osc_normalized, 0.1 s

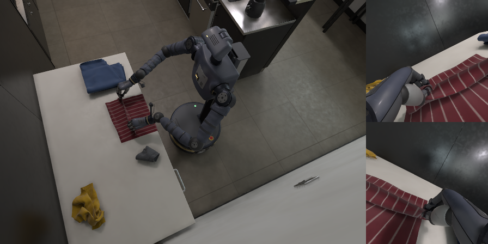R 631 -204 824, 45 26 -85, 88 1 47, 0, tips 17 48 124, 22 56 127, 5 46 124, -12 47 122, -28 49 110. L 628 36 823, 46 -26 -85, -88 -1 -47, 0, tips 16 -53 119, 21 -62 127, 3 -55 123, -12 -52 121, -28 -54 110. Base. Camera 682 687 2252, -26 -34 -90, -91 39 11

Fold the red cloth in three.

[-0.010, 0.000, -0.003, 0.000, -0.034, 0.000, 1.00, 0.000, 0.000, 0.000, 0.000, 0.000, 0.000, 0.000, 0.000, 0.000, 0.000, 0.000, 0.000, 0.000, 0.000, 0.000, -0.007, -0.001, -0.003, 0.000, -0.028, 0.000, 1.00, 0.000, 0.000, 0.000, 0.000, 0.000, 0.000, 0.000, 0.000, 0.000, 0.000, 0.000, 0.000, 0.000, 0.000, 0.000, 0.000, 0.000, 0.000]
